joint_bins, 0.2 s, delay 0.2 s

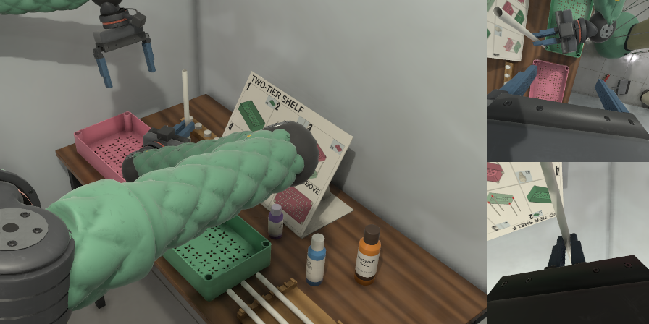R joints 78 -9 -122 87 -18 -81 -59, 727 384 969, 92 40 0, -40 92 0, 11. L joints 54 80 -54 118 99 -83 -55, 620 457 1127, 0 -30 -95, -100 0 0, 110. Torso joints 810. Base. Camera -27 -769 1879, 51 62 -60, 78 -63 0

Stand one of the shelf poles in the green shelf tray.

121 131 132 125 119 132 124 1 128 128 128 128 128 128 128 255 128 128 128 128
